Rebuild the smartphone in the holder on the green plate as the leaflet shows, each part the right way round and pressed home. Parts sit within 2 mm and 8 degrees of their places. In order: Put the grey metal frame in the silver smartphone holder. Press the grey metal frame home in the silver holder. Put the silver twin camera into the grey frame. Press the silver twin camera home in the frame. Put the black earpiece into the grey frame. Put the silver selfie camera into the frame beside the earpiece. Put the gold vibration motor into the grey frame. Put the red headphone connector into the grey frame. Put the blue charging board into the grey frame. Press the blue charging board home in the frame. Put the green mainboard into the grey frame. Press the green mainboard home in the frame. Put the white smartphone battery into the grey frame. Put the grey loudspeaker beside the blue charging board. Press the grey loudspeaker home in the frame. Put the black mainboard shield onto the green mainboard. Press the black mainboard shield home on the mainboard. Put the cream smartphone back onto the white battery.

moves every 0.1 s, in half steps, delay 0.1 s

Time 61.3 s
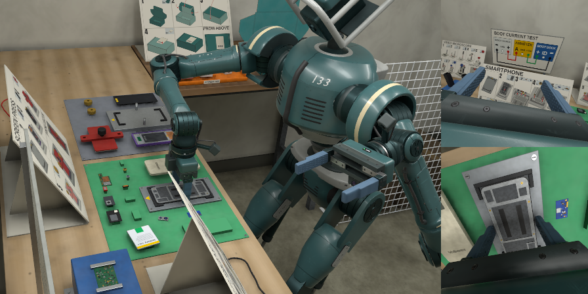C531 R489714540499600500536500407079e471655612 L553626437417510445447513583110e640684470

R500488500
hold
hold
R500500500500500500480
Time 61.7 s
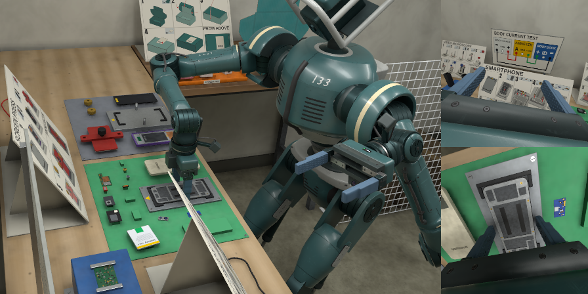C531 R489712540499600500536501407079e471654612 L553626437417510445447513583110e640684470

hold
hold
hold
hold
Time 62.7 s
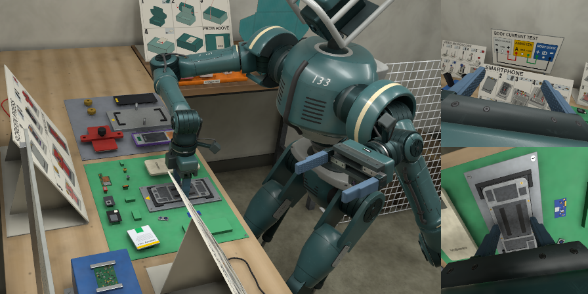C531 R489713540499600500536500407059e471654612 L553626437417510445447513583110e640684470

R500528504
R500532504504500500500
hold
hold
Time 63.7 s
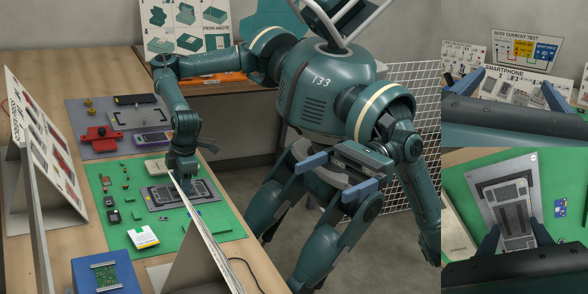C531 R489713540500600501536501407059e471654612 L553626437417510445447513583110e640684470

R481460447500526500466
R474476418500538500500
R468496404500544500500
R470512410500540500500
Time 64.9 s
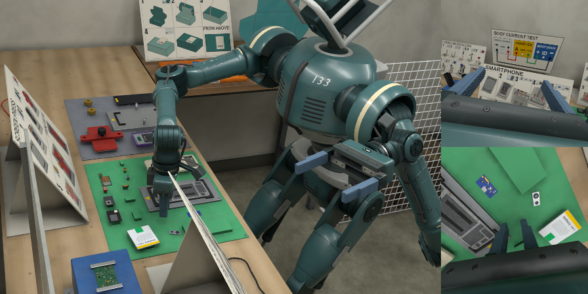C531 R480710513500600500494500400025e477653587 L553626437417510445447513583110e640684470

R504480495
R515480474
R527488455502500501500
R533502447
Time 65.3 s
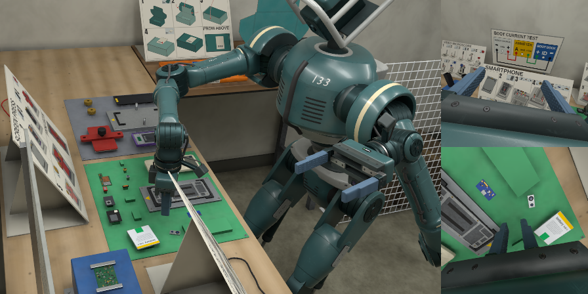C531 R482707509500600500494500400025e478651585 L553626437417510445446513583110e640684470

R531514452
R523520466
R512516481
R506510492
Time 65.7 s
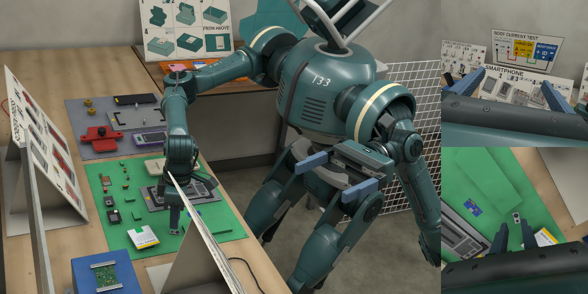C531 R487709500499600500494500400025e484651575 L553626437417510445446513583110e640684470

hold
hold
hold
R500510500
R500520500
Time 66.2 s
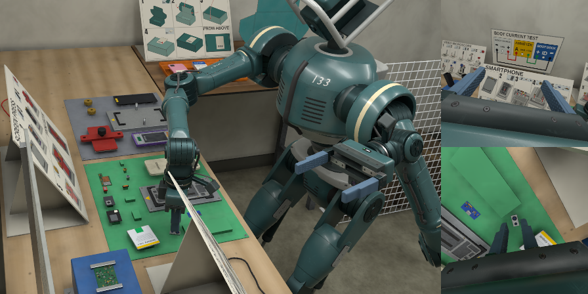C531 R488710500499600500494500400025e485652574 L553626437417510445447513583110e640684470

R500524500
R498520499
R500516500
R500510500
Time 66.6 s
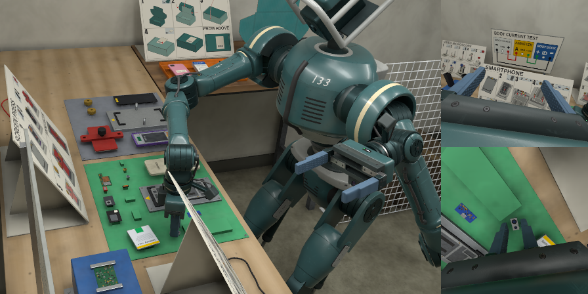C531 R487715500499600500494500400025e485654574 L553626437417510445447513583110e640684470

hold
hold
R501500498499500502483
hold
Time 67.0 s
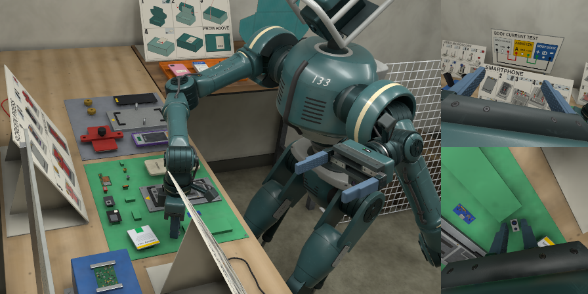C531 R488715500499600500494500400025e486655574 L553626437417510445447513583110e640684470

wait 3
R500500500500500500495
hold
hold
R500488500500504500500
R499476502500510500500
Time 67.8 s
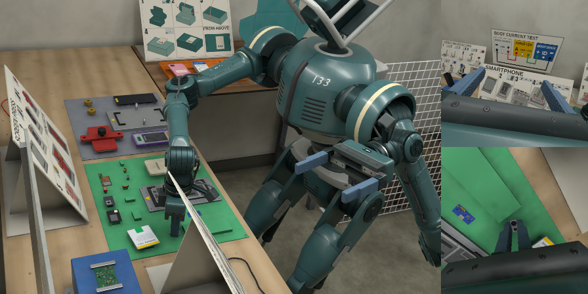C531 R488715500498600500494500400012e486654574 L553626437417510445447513583110e640684470

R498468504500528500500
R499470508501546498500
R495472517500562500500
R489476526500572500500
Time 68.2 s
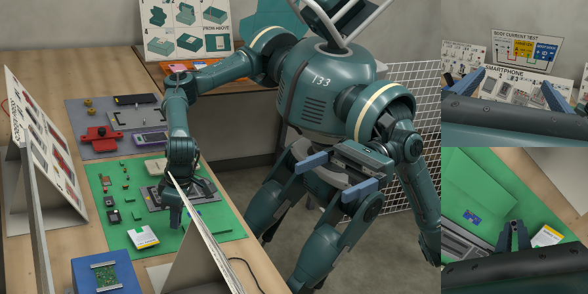C531 R488709501499600500469500405012e484652575 L553626437417510445447513583110e640684470

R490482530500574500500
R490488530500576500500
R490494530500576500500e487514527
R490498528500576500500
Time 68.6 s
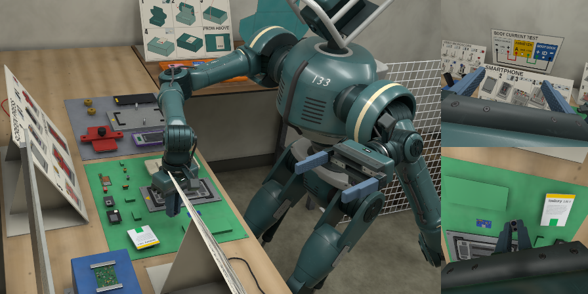C531 R485705507499600500424499435012e480652581 L553626437417510445447513583110e640684470

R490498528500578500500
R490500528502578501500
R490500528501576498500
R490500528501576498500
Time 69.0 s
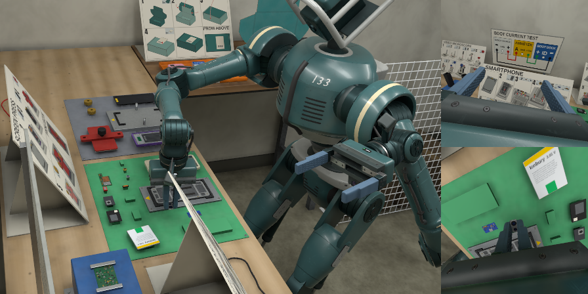C531 R483705513499600500401499486012e478654587 L553626437417510445447513583110e640684470

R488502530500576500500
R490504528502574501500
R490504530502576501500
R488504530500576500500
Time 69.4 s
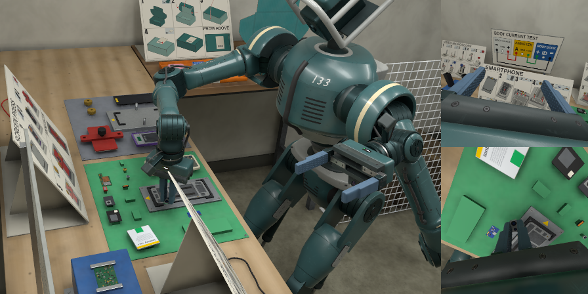C531 R481706519499600501408499540012e476656593 L553626437417510445447513583110e640684470

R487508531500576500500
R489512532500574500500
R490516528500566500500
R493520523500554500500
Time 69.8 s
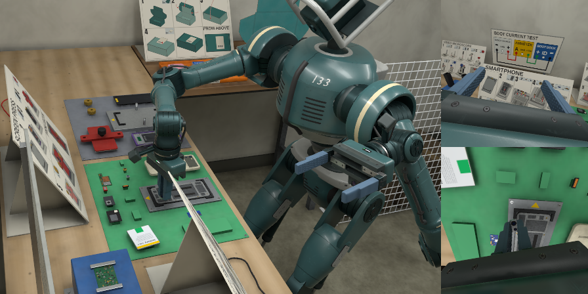C531 R479708526500600500443500582012e475659599 L553626437417510445447513583110e640684470

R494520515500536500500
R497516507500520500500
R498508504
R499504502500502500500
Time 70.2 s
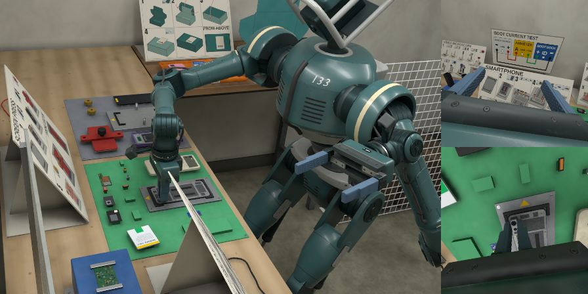C531 R478711529500600500463500593012e475662603 L553626437417510445447513583110e640684470

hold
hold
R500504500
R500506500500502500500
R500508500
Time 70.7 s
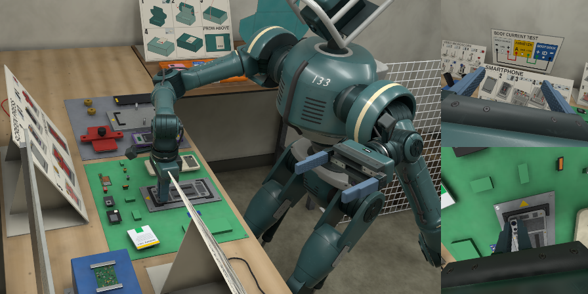C531 R478712529500600500464500593012e475663603 L553626437417510445447513583110e640684470

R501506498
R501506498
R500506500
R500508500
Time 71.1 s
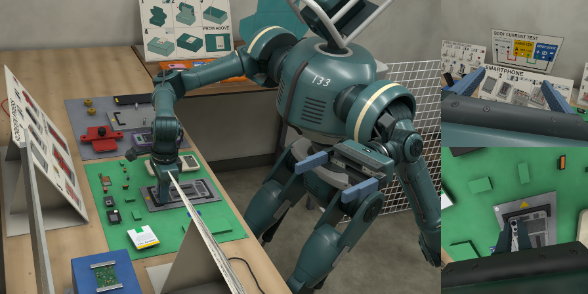C531 R478713529500600500464500593012e475663603 L553626437417510445447513583110e640684470

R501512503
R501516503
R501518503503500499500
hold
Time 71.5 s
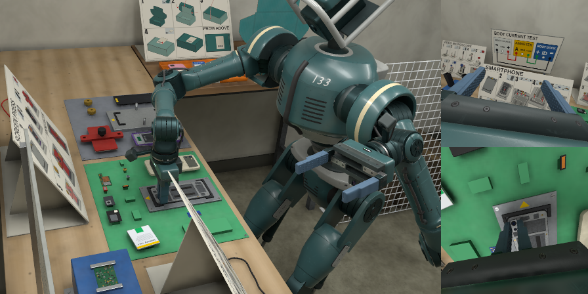C531 R478713529499600499464501593012e475663604 L553626437417510445446513583110e640684470

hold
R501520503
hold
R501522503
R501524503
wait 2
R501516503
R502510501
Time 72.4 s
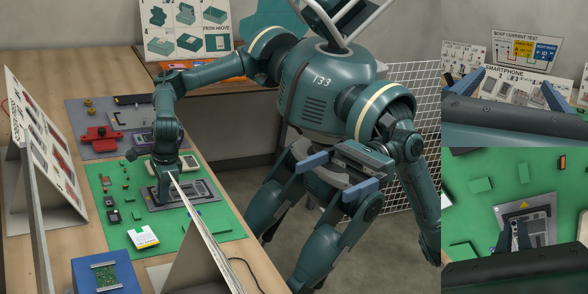C531 R478713529499600500464500593012e475663603 L553626437417510445446513583110e640684470

R500506500
R500502500499500497510
R500502500498500499505
hold
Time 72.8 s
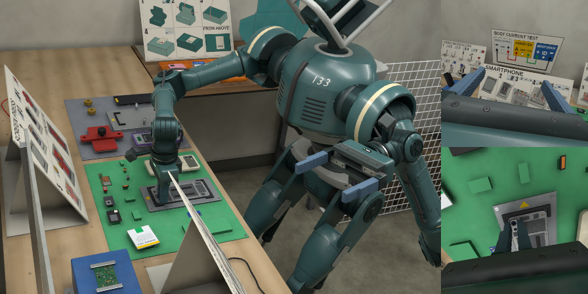C531 R478713529500600500464500593016e475663603 L553626437417510445447513583110e640684469

hold
R500500500
R500486500499500502500
R495470502497500507500
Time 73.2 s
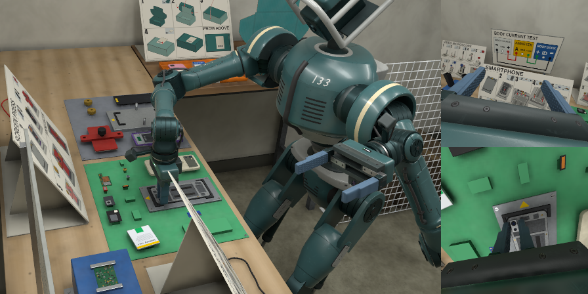C531 R478713529500600500464500593017e475663603 L553626437417510445447513583110e640684469

R474458511490500524500
R447456523484500543503
R419472533478500558500
R405492541474502567500
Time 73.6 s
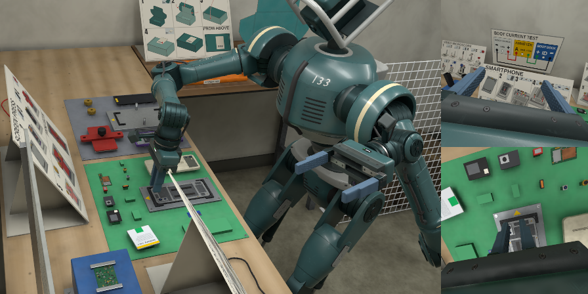C531 R470704532477597491464500593020e473659609 L553626437417510445447513583110e640684469

R408510540476500562500
R423516535481500551500
R447518523489500532500
R470516514493500517500
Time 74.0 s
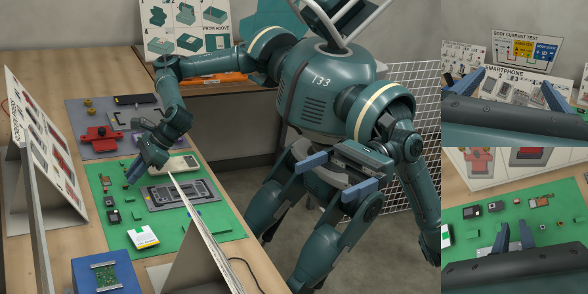C531 R452706540441578477464500593020e472660625 L553626437417510445447513584110e640684470

R485510505497500507500
R495506502
hold
hold
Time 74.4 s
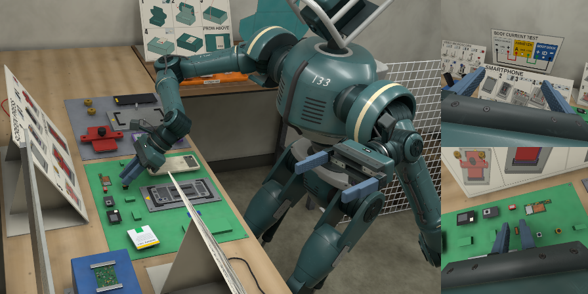C531 R449708541437574476464500593020e473661628 L553626437417510445447513583110e640684470

R503488499500500500505
R508476497
R530474484
R557482472
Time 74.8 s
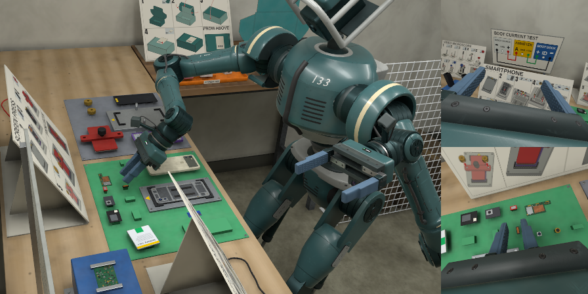C531 R451705541437574476464500593025e473660628 L553626437417510445447513583110e640684470

R579490461
R589500457
R582514460e509518432
R568520468e504496439
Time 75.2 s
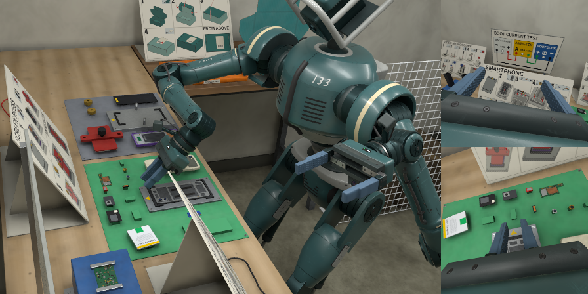C531 R468704532437574475463500593025e473663617 L553626437417510445446513583110e640684470

R542518478e500488459
R525514487500498500500e499490476
R513510495e498492488
Re498488495
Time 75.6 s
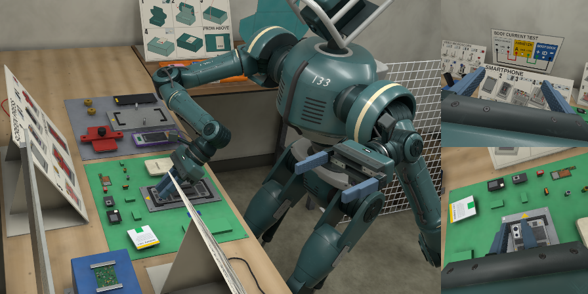C531 R476707528437574475463500593025e474662607 L553626437417510445446513583110e640684470

hold
hold
R500502500
hold
R500502500
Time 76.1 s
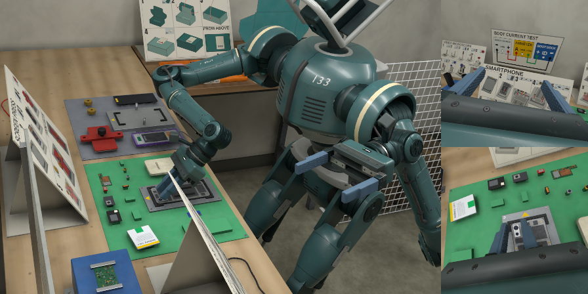C531 R476708528438574475463500593025e474661606 L553626437417510445447513583110e640684470

R500508500
R500514500
R500516500
R500514500
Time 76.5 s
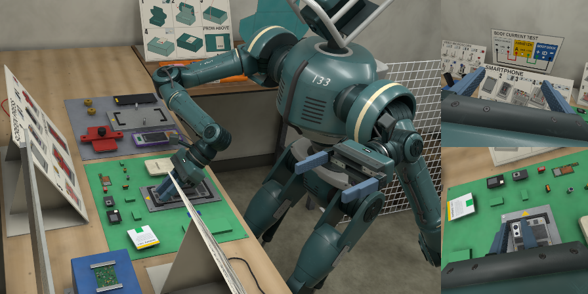C531 R476710528438574475463500593025e474662606 L553626437417510445447513583110e640684470

R500508500
R500504500
R500502500
hold
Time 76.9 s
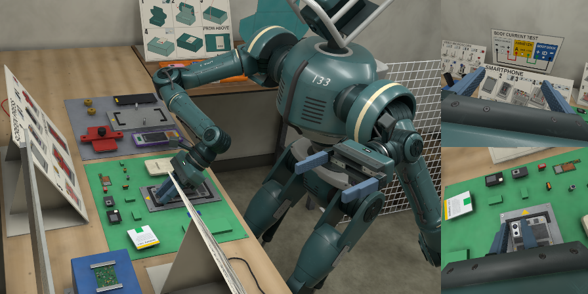C531 R476711528438574475463500593025e474663607 L553626437417510445447513583110e640684470

R500500500500500500483
hold
hold
hold
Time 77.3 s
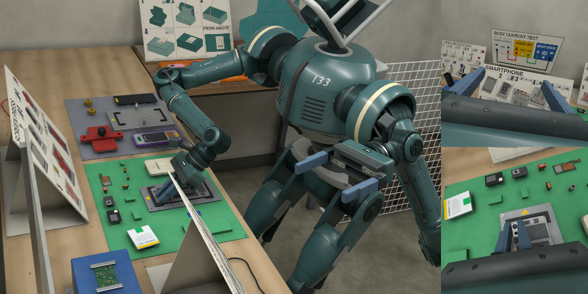C531 R476711528438574475463500593012e474663607 L553626437417510445447513583110e640684470

hold
R500500500500500500495
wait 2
R500498500
R500494500
R500490500
R500488500
R500490500
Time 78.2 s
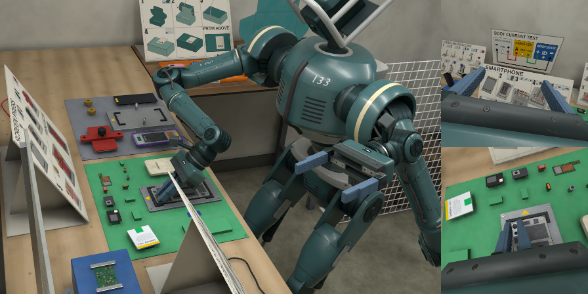C531 R476710528438574475463500593012e474662607 L553626437417510445447513583110e640684470

R500492500
hold
hold
R500500500
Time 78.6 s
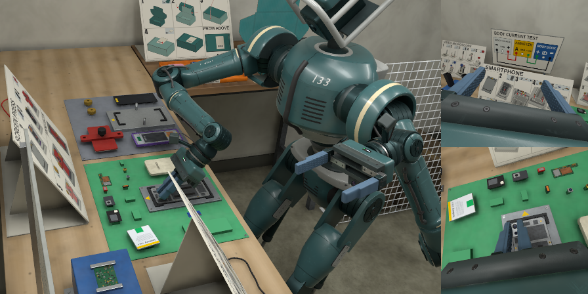C531 R476709528438574475463500593012e474662606 L553626437417510445447513583110e640684470

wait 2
R500506500
R500512500
R500514500
R500510500
R500508500
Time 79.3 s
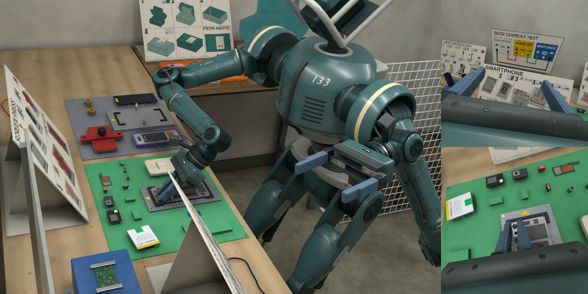C531 R476710528438574475463500593012e474663607 L553626437417510445447513583110e640684470

R500508500
R500508500501500498500
R501510503
R501514503
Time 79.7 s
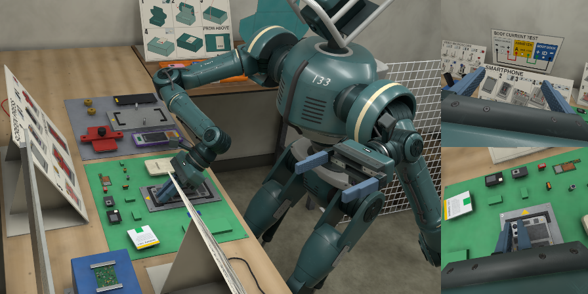C531 R476711528437574475463500593012e474663607 L553626437417510445447513583110e640684470

R501516503503500497500
hold
hold
R501518503
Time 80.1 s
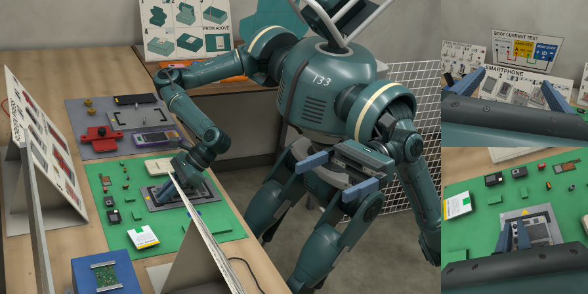C531 R476712528437574475463500593012e474663607 L553626437417510445447513583110e640684470

hold
R501520503
R501522503
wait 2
R501514503
R502506501501500498500
R500502500
R500498500
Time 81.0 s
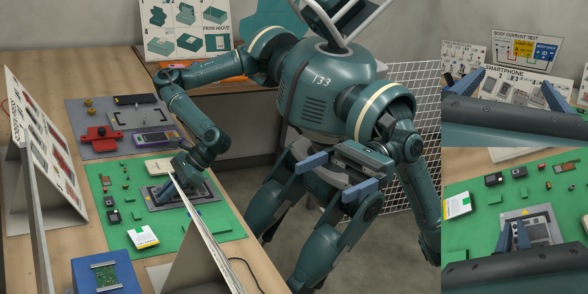C531 R476712528437574475463500593012e474663606 L553626437417510445447513583110e640684470

R500496500
hold
hold
hold
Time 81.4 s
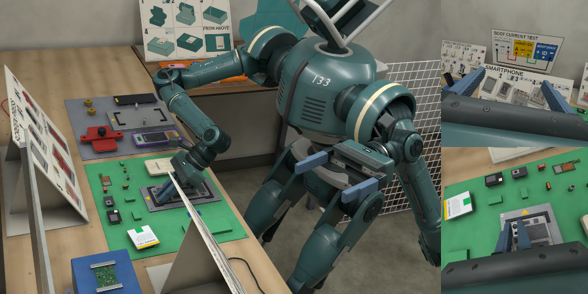C531 R476711528438574475463500593012e474663607 L553626437417510445447513583110e640684470

R500494500499500502500
R500488500
R500478500e494484498
R500474500e492472494
R500482500e492470494
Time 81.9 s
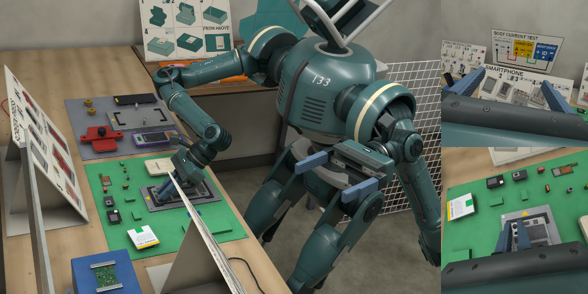C531 R476708528437574475463500593012e474662606 L553626437417510445447513583110e640684470

Re493476495
hold
hold
hold
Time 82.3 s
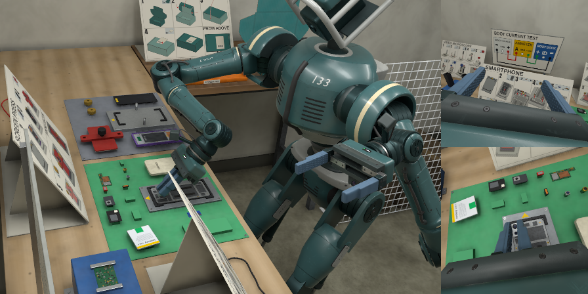C531 R476706528437574475463500593012e472657605 L553626437417510445447513583110e640684469

R500508500
R500516500
R500520500500498500500
R500520500
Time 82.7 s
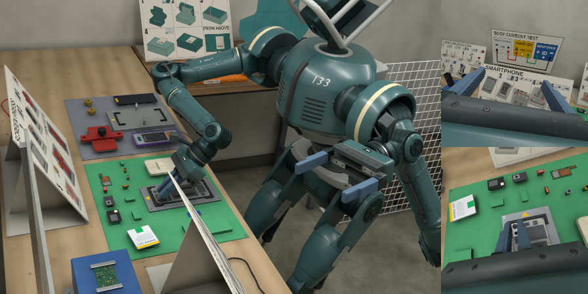C531 R476708528437574475463500593012e473658605 L553626437417510445447513583110e640684469

R500516500
R500510500
R500506500
R500504500500500500510
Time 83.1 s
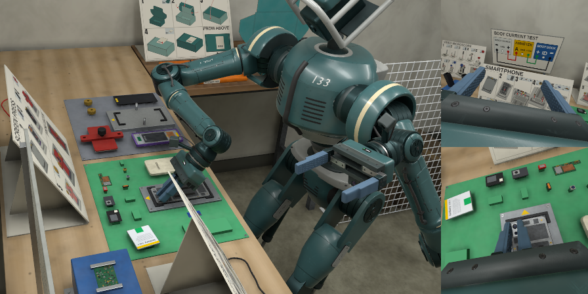C531 R476711528437574475462500593012e473659606 L553626437417510445447513583110e640684469

R500502500500500500506
hold
hold
R500498500
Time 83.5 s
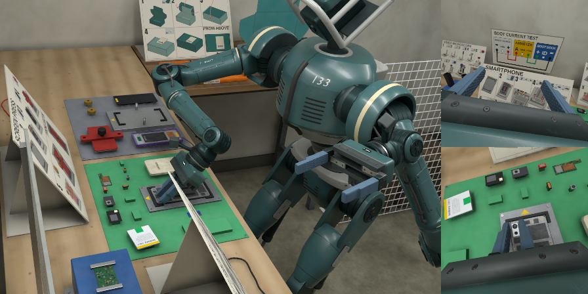C531 R476711528437574475462500593018e473659606 L553626437417510445447513583110e640684469

R500492500
R499486502
R495490511
R493496521
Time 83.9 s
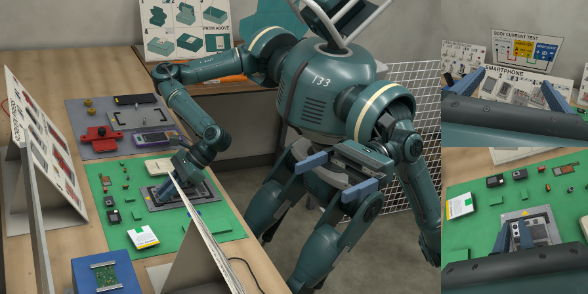C531 R476710529437574475462500593018e473659606 L553626437417510445447513583110e640684469

R495502517
R498506506
R500508500
R500508500
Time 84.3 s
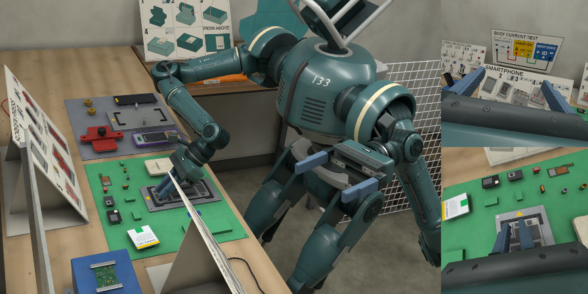C531 R475710531437574475462500593018e472659609 L553626437417510445447513583110e640684469

R500510500
R499514502503500499500
R499518502
R501520503503500497500
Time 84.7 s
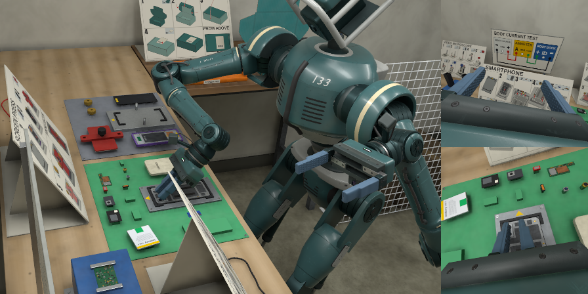C531 R475711531437573475462500593018e473659609 L553626437417510445446513583110e640684469

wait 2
R499512502
R500504500503500499500
R500490500500500500500
R495476502
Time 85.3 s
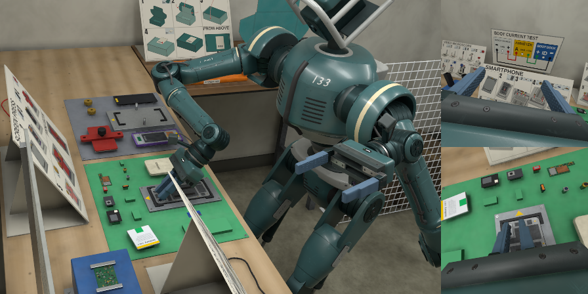C531 R475711531437574475463500593018e473659609 L553626437417510445447513583110e640684470

R475464509
R451466519e488466538
R425482529501502498500e490468556
R410498534e494480567
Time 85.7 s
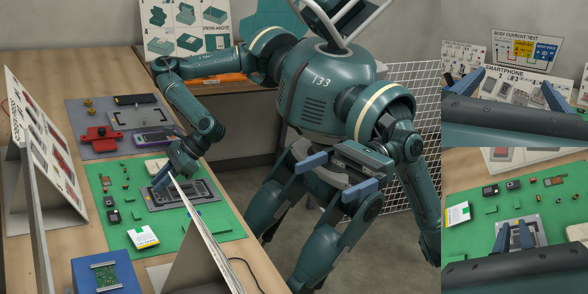C531 R470705533437573475463500593018e471655613 L553626437417510445447513583110e640684469

R417510533e498488556
R433518526
R456518518
R476516512
